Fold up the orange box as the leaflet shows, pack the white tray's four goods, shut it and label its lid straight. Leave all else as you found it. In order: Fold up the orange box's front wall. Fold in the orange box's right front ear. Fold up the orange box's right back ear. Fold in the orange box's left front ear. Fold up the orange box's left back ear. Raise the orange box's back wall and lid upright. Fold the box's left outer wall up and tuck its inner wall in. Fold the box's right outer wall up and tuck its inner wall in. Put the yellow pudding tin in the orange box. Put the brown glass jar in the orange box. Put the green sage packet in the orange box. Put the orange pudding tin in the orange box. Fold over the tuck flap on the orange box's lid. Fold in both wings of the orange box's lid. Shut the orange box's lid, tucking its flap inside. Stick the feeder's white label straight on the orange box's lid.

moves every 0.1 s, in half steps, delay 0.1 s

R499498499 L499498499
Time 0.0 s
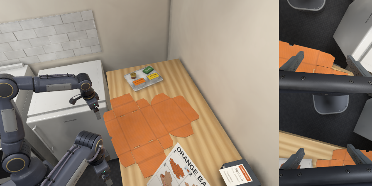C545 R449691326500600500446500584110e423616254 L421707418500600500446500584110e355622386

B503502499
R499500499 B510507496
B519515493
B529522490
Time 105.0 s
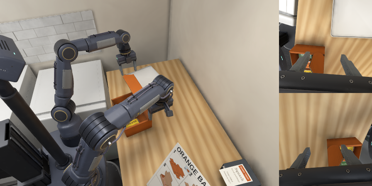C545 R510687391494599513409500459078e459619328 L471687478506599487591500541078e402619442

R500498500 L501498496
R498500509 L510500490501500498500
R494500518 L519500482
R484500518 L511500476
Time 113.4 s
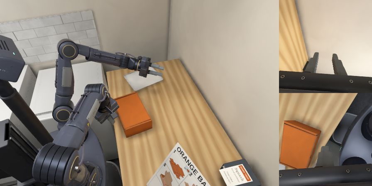C545 R454686383511599509431514429000e437615302 L523675456593518468520402504034e406625453

L496556465480532507500
L494552468481530508500
L494532481491520506500
L496510492
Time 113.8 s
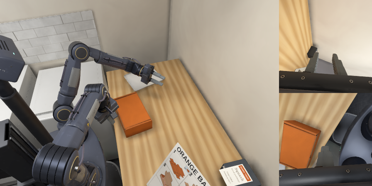C545 R454686383511599508431514429000e437615302 L522686449584517448527405512034e413631457

L497500498500500500500
hold
hold
B500499499
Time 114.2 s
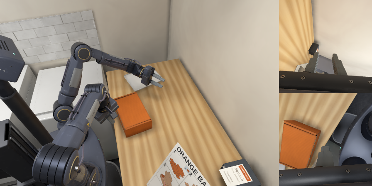C545 R454686383511599508431514429000e437615302 L522687448582517445528405513034e415632457

B501494490
B503485473
B505475455
B506468444
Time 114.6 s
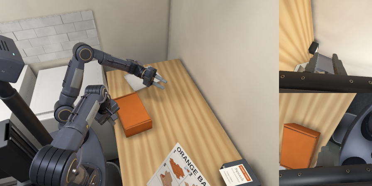C545 R456686379512599508429514431000e436615297 L526687442580517442528405512034e420632454

B506465440
B506467443
B504474454
B503483470
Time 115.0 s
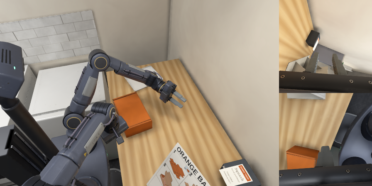C545 R467686351513599506417514446000e431615275 L548687399567517428530405506034e446632431

hold
hold
hold
L498498499
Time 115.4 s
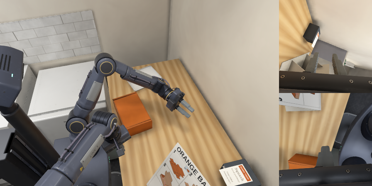C545 R468686347513599505415514449000e430615272 L551687392565517426530405505034e449632428

hold
hold
hold
L517516464500504496500
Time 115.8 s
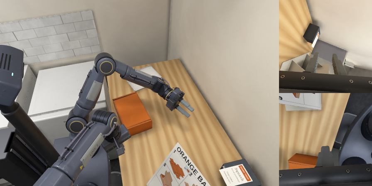C545 R468686347513599505415514449000e430615272 L551687392565517426530405505034e449632429

L535536426499508493500
L544546408497510492500
L543542410497510490500
L542540411499510491500
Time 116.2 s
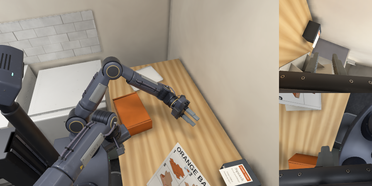C545 R468686347513599505415514449000e430615272 L557694380562514422527404505034e459638426

L542542411499510491500
L541542411497510490500
L538542416497508490500
L535542419499508491500
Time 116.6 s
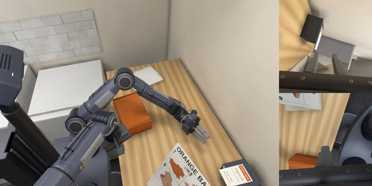C545 R468686347513599505415514449000e430615272 L568704358555508417520402504034e475654417

L529538428502504490500
L524536430503502488500
L520530441503500488500
L510518465
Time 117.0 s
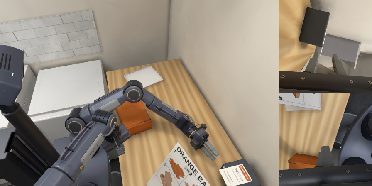C545 R468686347513599505415514449000e430615272 L574712344553505415513401502034e481663410

hold
hold
L497498501
L499498497
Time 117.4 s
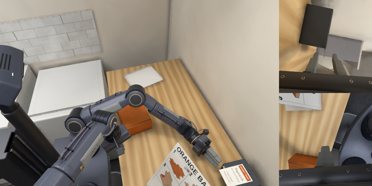C545 R468686347513599505415514449000e430615272 L575714340553504415510401502034e483666407

L503500482498504499500
L505500465498506499500
L508498454
L506496453
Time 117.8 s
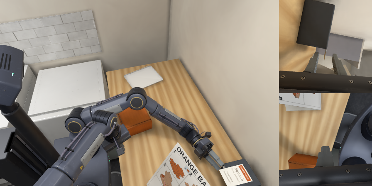C545 R468686347513599505415514449000e430615272 L577715334551503414510401502034e484668405

L504496469
hold
hold
L497498501500500500466
hold
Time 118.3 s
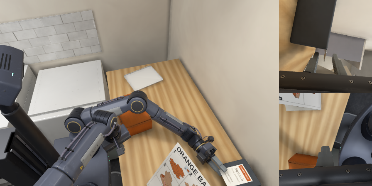C545 R468686347513599505415514449000e430615272 L578714329551503414510401502034e485670401

hold
hold
hold
hold
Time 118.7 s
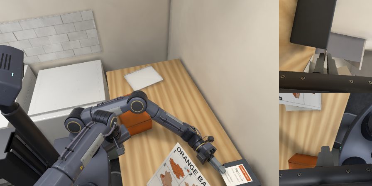C545 R468686347513599505415514449000e430615272 L578714329551503414510401502001e485670401

hold
hold
L501480503498500510500
L509456506497500523500
L521428513494500530500
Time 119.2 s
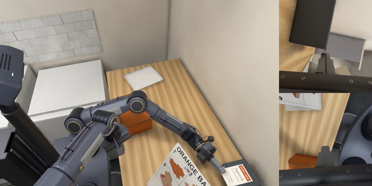C545 R468686347513599505415514449000e430615272 L578713329551504414513401503000e485669401

L525416523495500535500
L511420541494500532500
L497434561494498526500
L474460580497496518500
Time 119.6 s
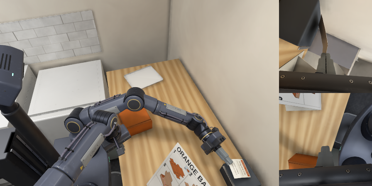C545 R468686347513599505415514449000e430615272 L582697334549512414536407507000e482661399

L459478591497494514500
L450486596498494510500
L448488596498496510500
L447488593498498510500
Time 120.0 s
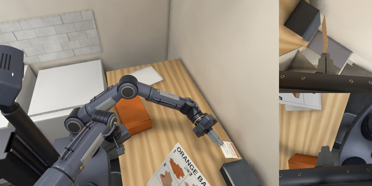C545 R468686347513599505415514449000e430615272 L575691353551516415546412511000e474649409

L445490592496498509500
L438490589496496509500
L431492584498496510500
L425492578499496508500
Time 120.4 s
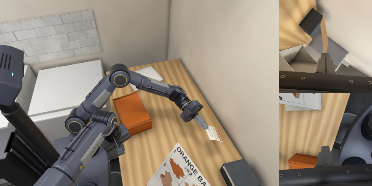C545 R468686347513599505415514449000e430615272 L561689376552518417553416515000e461638421

L421492573497494507500
L415492567493494506500
L411494559494496504500
L406498555494496504500
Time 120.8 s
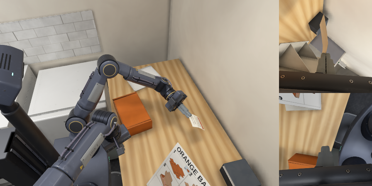C545 R468686347513599505415514449000e430615272 L546688390555518418556419519000e451632426

L405498548494494504500
L402498544496494505500
R500500504502500501500 L401498542497496503500
R515510538508502501500 L402498540495496502500
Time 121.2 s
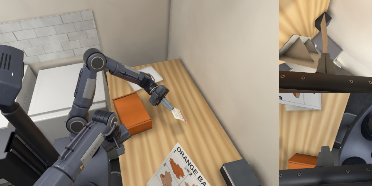C545 R468686347513599505415514449000e430615272 L526687401558517421558422526000e436625430

R533520574516504502500 L403500543494494504500
R539526589523506503500 L403500543494496504500
R540526592524506503500 L400500544494496504500
R540524592523506503500 L399498541496496505500
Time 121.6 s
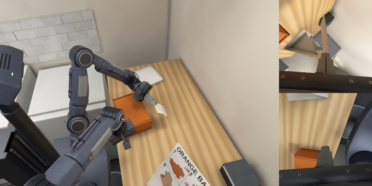C545 R474690360511598515414517452000e436614281 L505687411561515422558425531000e422621431

R539524591523504503500 L402498540497496503500
R540524592524504503500 L399498541495494502500
R540522592524506503500 L404502539494494504500
R540522592523506501500 L426514528
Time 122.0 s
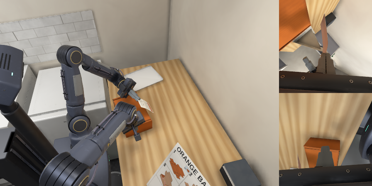C545 R483696380509595531411522459000e446615295 L483687420565514425559428537000e410618429

R537522584522504500500 L454528518499500502500
R523512550514504502500 L477522508
R508502518
hold
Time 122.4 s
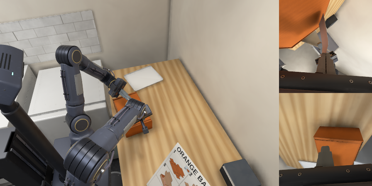C545 R490700398509590543409525466000e455618305 L472691425566514426559430540000e410619431

R497498497 L499498497500500500500
hold
hold
L499500497
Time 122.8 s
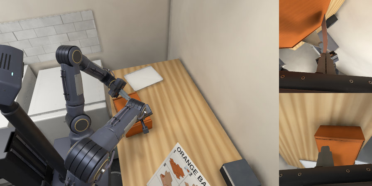C545 R490700398509590544409526466000e455618305 L472691425566514426559430540000e410619431

R498498495
L499500497
hold
hold
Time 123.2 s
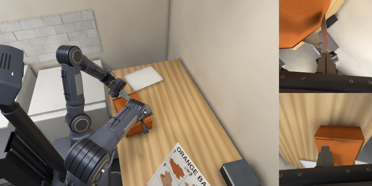C545 R490700397509590544409526466000e455618305 L472692425566514426559430540000e410619431

hold
R495506539 L496506498504504502500
R492512579 L494512498505508504500
R489516595 L492514499500506515500
